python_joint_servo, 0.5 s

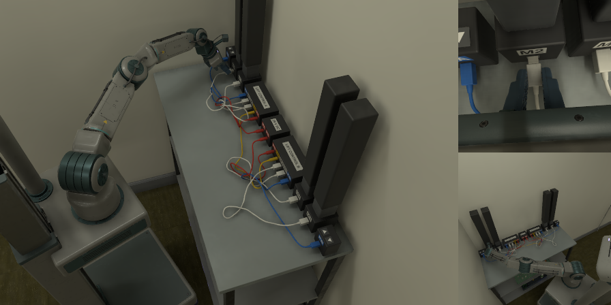R joints -45 79 -54 40 32 51 43, 793 310 41, 52 -19 -83, -34 -94 1, 17. Torso joints 544. Base. Camera -1 -788 1168, 37 50 -78, 81 -59 0
arm.servo_j([-0.786, 1.384, -0.948, 0.690, 0.554, 0.887, 0.753])
arm.gripper.move(0.017)
torso.move(0.544)
base.move(0.000, 0.000, 0.000)

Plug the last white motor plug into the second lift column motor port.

arm.servo_j([-0.766, 1.394, -0.948, 0.662, 0.553, 0.886, 0.753])
arm.gripper.move(0.000)
base.move(0.000, 0.000, 0.001)
